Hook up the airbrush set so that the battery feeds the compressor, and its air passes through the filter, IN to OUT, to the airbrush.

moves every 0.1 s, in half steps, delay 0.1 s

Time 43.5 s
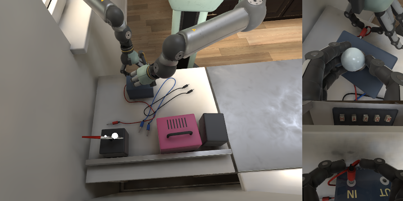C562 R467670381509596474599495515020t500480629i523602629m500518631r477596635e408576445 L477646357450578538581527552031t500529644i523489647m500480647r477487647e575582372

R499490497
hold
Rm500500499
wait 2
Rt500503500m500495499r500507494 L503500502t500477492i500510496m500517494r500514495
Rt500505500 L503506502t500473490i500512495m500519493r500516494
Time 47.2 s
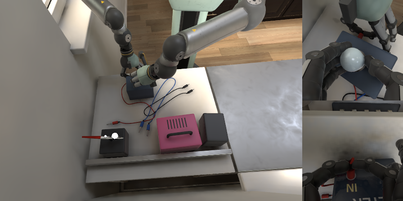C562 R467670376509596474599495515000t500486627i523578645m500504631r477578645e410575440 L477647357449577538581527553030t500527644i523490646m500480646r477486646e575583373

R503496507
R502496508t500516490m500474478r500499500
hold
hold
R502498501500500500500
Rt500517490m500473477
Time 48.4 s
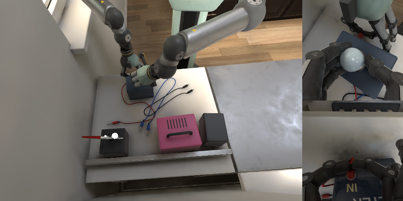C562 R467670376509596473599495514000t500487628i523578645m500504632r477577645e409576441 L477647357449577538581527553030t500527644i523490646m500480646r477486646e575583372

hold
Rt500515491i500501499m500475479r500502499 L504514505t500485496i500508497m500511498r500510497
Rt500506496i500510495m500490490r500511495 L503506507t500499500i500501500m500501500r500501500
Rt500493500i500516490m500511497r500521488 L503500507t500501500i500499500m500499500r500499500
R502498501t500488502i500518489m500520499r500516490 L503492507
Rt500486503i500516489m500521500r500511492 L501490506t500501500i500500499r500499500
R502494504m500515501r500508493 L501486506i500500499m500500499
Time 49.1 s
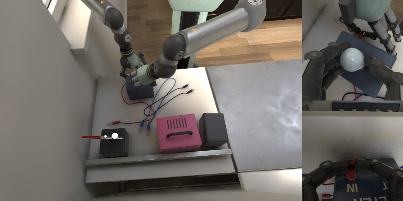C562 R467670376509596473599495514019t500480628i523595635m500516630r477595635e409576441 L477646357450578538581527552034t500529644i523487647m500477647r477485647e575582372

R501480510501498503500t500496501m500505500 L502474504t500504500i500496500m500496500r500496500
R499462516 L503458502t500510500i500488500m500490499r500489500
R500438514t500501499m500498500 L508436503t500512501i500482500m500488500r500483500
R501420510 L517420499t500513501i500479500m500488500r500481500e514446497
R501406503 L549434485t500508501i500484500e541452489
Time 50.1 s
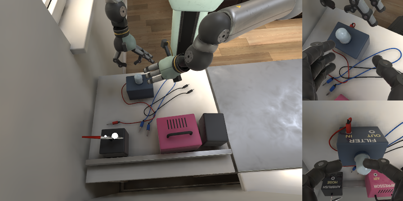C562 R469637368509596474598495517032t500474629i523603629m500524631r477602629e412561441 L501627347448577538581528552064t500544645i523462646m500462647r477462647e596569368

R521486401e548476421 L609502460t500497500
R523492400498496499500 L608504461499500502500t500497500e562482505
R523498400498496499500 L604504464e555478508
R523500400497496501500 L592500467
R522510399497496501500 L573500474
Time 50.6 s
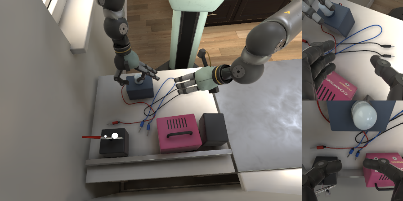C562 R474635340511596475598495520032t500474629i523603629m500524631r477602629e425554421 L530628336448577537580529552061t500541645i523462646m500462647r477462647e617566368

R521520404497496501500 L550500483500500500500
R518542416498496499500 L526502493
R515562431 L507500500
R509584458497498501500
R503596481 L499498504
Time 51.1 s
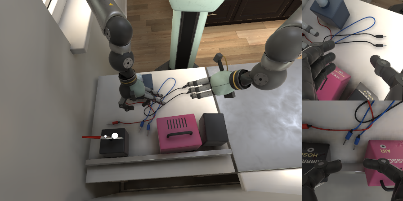C562 R479646316512596475597494523032t500474629i523603629m500524631r477602629e441559403 L539628332447576537580530552060t500540645i523462646m500462647r477462647e622564369

R500596493
R501588496
R501568491
R502546487
R501522491
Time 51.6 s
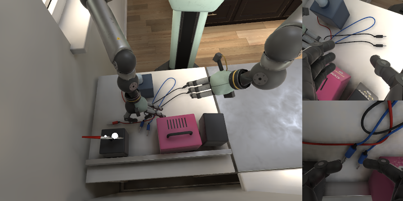C562 R479669313511596475597495524032t500474629i523603629m500524631r477602629e444573397 L539628332448577537580529552060t500540645i523462646m500462647r477462647e622564369

hold
hold
hold
hold
R503502499500496500500
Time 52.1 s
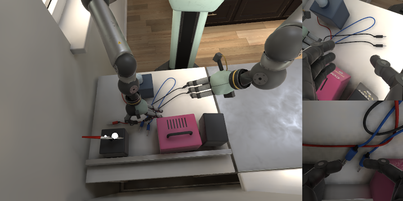C562 R479671312511596474597495524032t500474629i523603629m500524631r477602629e445575396 L539628333448577537580529552060t500540645i523462646m500462647r477462647e622564369

R504506498500492500500
R504508498500492500500
R502508497500492500500
R501508498500494500500
R501508498500494500500
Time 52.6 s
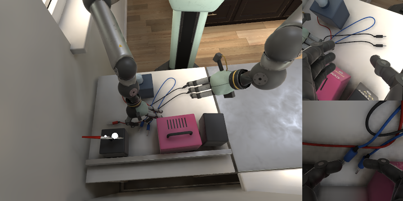C562 R479673311513596475595495530032t500474629i523603629m500524631r477602629e447576395 L539628333448577537580529552060t500540645i523462646m500462647r477462647e622564369

R504508498500494500500
R504508498500494500500
R503508499
R502510501500498500500
R502510501
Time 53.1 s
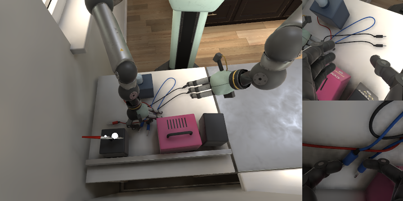C562 R480676310514596476594495534032t500474629i523603629m500524631r477602629e448577394 L539628333448576537580529552060t500540645i523462646m500462647r477462647e622564369

R501508503
R501496503m500501501
hold
Rm500501501
hold
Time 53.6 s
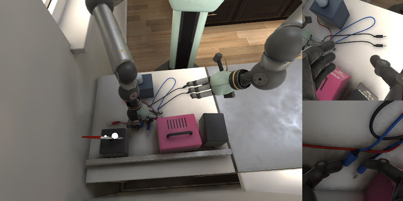C562 R480677310514596476594495535032t500474629i523603629m500524630r477602629e449578394 L539629332448576537580529552060t500540645i523462646m500462647r477462647e622564369

hold
hold
hold
R498498503m500499500
R495498504t500503499i500499501m500495498r500498502
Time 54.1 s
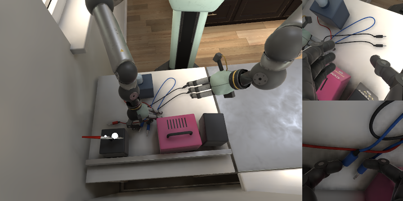C562 R480676310514596476594495535032t500474629i523603629m500524630r477602629e449578394 L539628333448576537580529552060t500540645i523462646m500462647r477462647e622564369

R495498504t500507497i500496503m500489495r500495504
R498500503t500511496i500493506m500484493r500494505
R501504503t500499501i500502498m500503502r500502498
R501506503t500497502
R501498503t500495503i500504496m500511506
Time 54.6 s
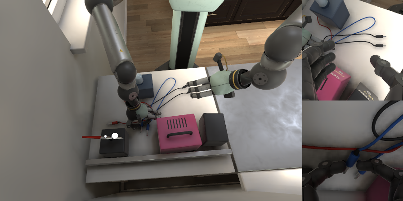C562 R479677311514596476594495534018t500480627i523600632m500516628r477600631e448578394 L539628333448577537580529552060t500540645i523462646m500462647r477462647e622564369

Rt500498501m500505502
Rm500501501
hold
Rm500499499
hold
hold
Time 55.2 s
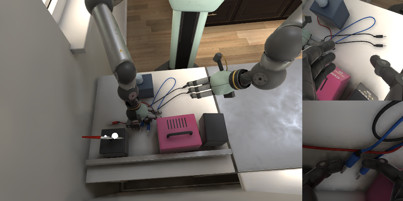C562 R479677310514596476594495534028t500477629i523602629m500522631r477602629e448578394 L539628333448576537580529552060t500540645i523462646m500462647r477462647e622564369

R502498501
R503500499
R503500495
R504498493
R504498493
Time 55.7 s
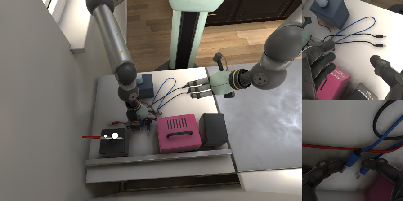C562 R479677309514596476594495534027t500477629i523602629m500521630r477602629e449578394 L539628333448577537580529552060t500540645i523462646m500462647r477462647e622564369

R503496495
R502492497
R502490501
R498490506
R497494512
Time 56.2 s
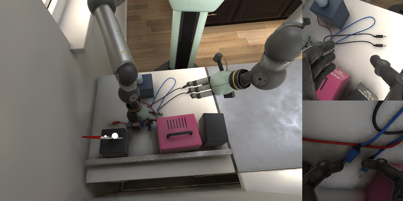C562 R480676308514596476594495535027t500477629i523602629m500521630r477602629e451578393 L539628332448576537580529552060t500540645i523462646m500462647r477462647e622564369

R497500512
R498504511
R499506509
R499506504
R501506503
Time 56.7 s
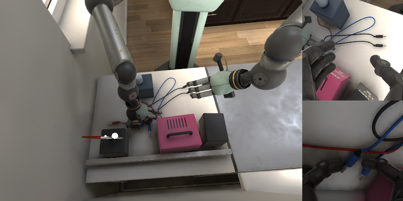C562 R479677310514596476594495535027t500477629i523602629m500521630r477602629e448578394 L539628333448576537580529552060t500540645i523462646m500462647r477462647e622564369

R501506503
R501504503
R501504503
R501506503
R501508503
R501498503
Ri500499501
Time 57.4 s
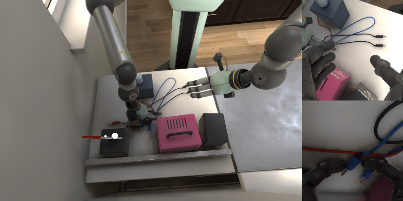C562 R479678310514596476594495534026t500477628i523603629m500521630r477602629e448579394 L539628333448577537580529552060t500540645i523462646m500462647r477462647e622564369

Ri500500501
Rt500499501
hold
Rt500499501
Rt500500501
Rt500504500m500496500
hold
Rt500504500m500495500
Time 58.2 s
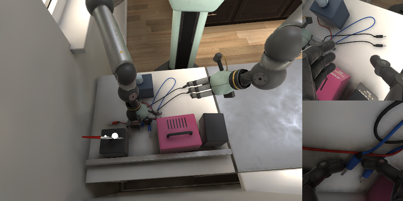C562 R479678310514596476594495534025t500478629i523602629m500521630r477602629e448579394 L539628333448576537580529552060t500540645i523462646m500462647r477462647e622564369

Rt500503500m500495500
Rt500503500m500495500
Rt500498500m500499500
Rt500502498i500498502m500495497r500498502
Rt500505497i500494505m500490494r500496504
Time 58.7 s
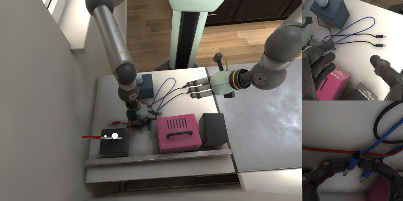C562 R479678310514596476594495534016t500482629i523602629m500515631r477602629e448579394 L539628333448576537580529552060t500540645i523462646m500462647r477462647e622564369

Rt500508496m500486492r500494505
R501498503i500494505m500490494r500494505
Rt500510496i500494505m500489496r500494505
Ri500494505r500494505
R501490503i500494505m500488495r500493505
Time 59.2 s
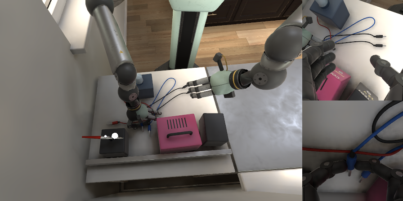C562 R479678310514596476594494534009t500483628i523600631m500510628r477596635e448579394 L539628333448576537580529552060t500540645i523462646m500462647r477462647e622564369

R504472505t500510495m500487494
R504472505i500493505
Rt500507496i500493505m500491496r500496503
R502496504t500505497m500494498r500495503
Ri500494504r500497502
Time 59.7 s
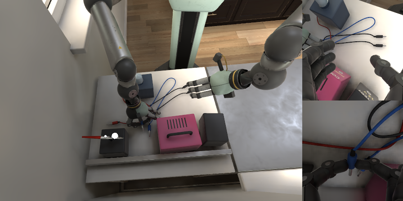C562 R480674311514596476594495534008t500484629i523592638m500510630r477589640e447577395 L539628333448576537580529552060t500540645i523462646m500462647r477462647e622564369

Ri500497502r500500499
Rr500500499
R508490510r500499500
R527470525500502500500r500495503
R545456540499504502500r500494503
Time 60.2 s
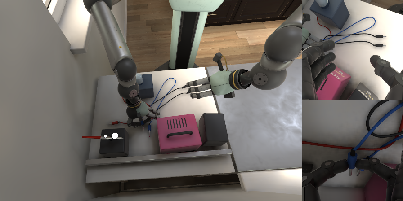C562 R480673312514596476594495534009t500484629i523587641m500511630r477585642e447576395 L539628332448576537580529552060t500540645i523462646m500462647r477462647e622564369

R563456549499506502500
R575464550500508500500
R579472543500510500500
R581478545500512500500e522486488
R574486554500512500500e522488488
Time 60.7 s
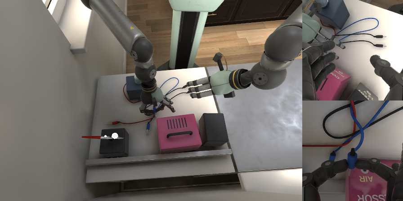C562 R498663323512596474596495528009t500484629i523587641m500511630r477579645e445571397 L539628333448576537580529552060t500540645i523462646m500462647r477462647e622564369

R564492567500510500500
R546504579501508498500
R530516588501508498500
R518522589500506500500
R509524590500506500500e484508509 L495498504
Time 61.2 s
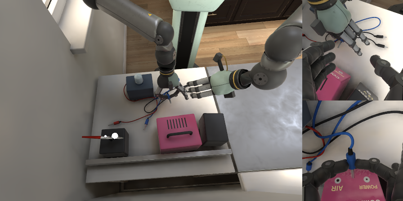C562 R512662339510596474598495519008t500485628i523587641m500511630r477579645e446570396 L539628333447576537580529552060t500540645i523462646m500462647r477462647e622564369

R507526591500506500500 L483498511
R502526590502504501500 L466498518
R493526594502504501500 L444500525
R479520589500506500500 L428500532
R457512579501506498500 L415498537
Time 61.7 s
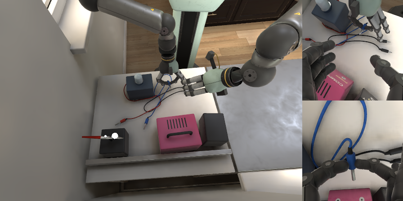C562 R514670367508596473599495514008t500485628i523587641m500511631r477579645e441574399 L532628336448576537580529552060t500540645i523462646m500462647r477462647e619565368

R438506567501506498500e441504549 L407498541
R424500553 L402500543
R418494536502504501500 L405498542
R415494527502504501500 L405498542
R426496518 L406498540
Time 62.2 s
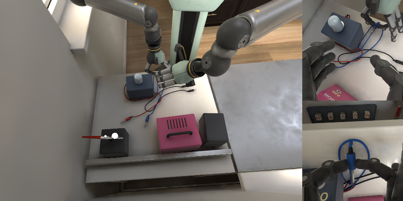C562 R497671383508596473599495508008t500485628i523587641m500511631r477579645e424575414 L507628346448577538580529552060t500540645i523462646m500462647r477462647e604569367

R445504507502502501500t500505498m500492496r500499500 L405498542
R467508499 L408508540e421500517
R487506498 L420526533e428512517
Rt500506497m500491495 L440544525
Rt500507496m500489494 L471558514
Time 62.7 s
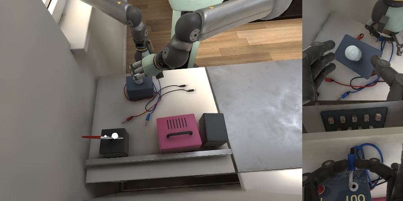C562 R483672384507596473600495507009t500485629i523587641m500511631r477578645e415577428 L481631356448577538580529552060t500540645i523462646m500462647r477462647e583571370

Rt500508496m500487493 L497560505
Rt500509495m500486492 L503548502
Rt500510494m500485491 L503528502
Rm500484490 L502512504
hold
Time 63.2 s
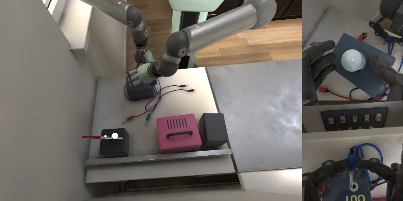C562 R483672384507596473600495507008t500485629i523587641m500511631r477578645e415577428 L477645358447576537580529552060t500540645i523462646m500462647r477462647e580579371

hold
hold
hold
Rm500485491
Rt500507496i500499500m500490495r500499501 L503496502
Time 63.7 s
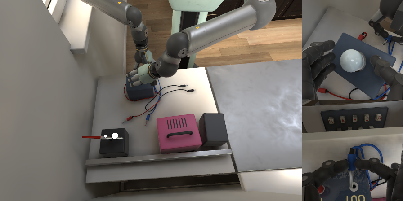C562 R483672384507596473600495507008t500485629i523587641m500511631r477578645e415577428 L477645358447576537580530552060t500540645i523462646m500462647r477462647e580579371

Rt500505497m500493496
Ri500499501
Ri500496502
Ri500497501
Ri500500499r500501499
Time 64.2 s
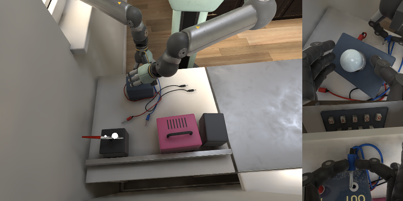C562 R483672384507596473600495507008t500485629i523585642m500511630r477577646e415577428 L477645358447576537580530552060t500540645i523462646m500462647r477462647e580579371

R502500501498500499500i500498501
R502506501496498495500i500496502 L502500501
R501512503494496491500 L502502501
R501514503493494488500t500506497m500491496
R501514503492494490500t500507496i500498501m500490495 L503500502
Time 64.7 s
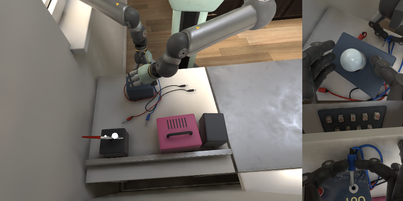C562 R483673384510595471599492508008t500485629i523580644m500511630r477578645e413579432 L477645357447576537580530552060t500540645i523462646m500462647r477462647e580579371

R501514503492496490500t500508495m500488494 L503502502
R501512503496496492500t500509495m500487493
R499510504498498496500t500510494m500485492 L502502501
R499504504501498503500t500510493m500484491
R502492504505498511500e511484469 L503500502
